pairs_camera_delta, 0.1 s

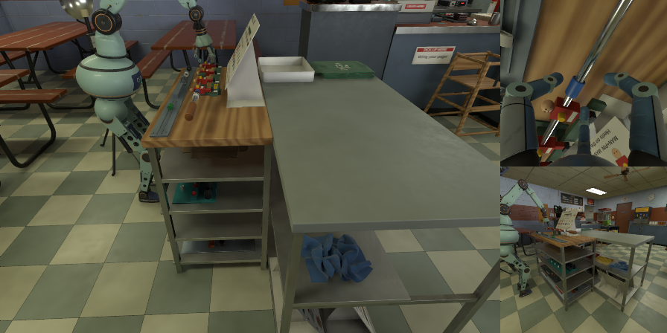R -238 -607 1632, 17 78 60, 99 -15 -8, 71, tips 0 -43 147, 37 21 146, -38 23 146. Base. Camera 1332, 0 -83 -56

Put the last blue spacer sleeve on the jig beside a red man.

position x=-1 y=-6 z=-5 rotation rx=+0.1 ry=+0.1 rz=+0.2 grip=+3 thumb thumb_x=+0 thumb_y=+0 thumb_z=+0 index index_x=+0 index_y=+0 index_z=+0 middle middle_x=-7 middle_y=-1 middle_z=+1 | base forward=+0 left=+0 turn_left=+0.0
